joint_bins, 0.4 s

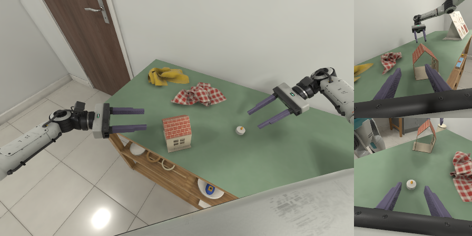R joints 36 57 -27 46 -74 103 -113, 429 -439 855, -1 75 -66, 100 1 0, 66. L joints 51 36 -69 68 -36 58 -99, 515 31 894, 0 -97 -26, -100 0 0, 70. Torso joints 386. Base. Head -14 52. Camera 143 -18 1348, 60 -15 -79, -24 -97 0

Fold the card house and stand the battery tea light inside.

130 126 127 123 126 128 125 132 128 128 128 128 128 128 128 140 128 128 128 128 128 128
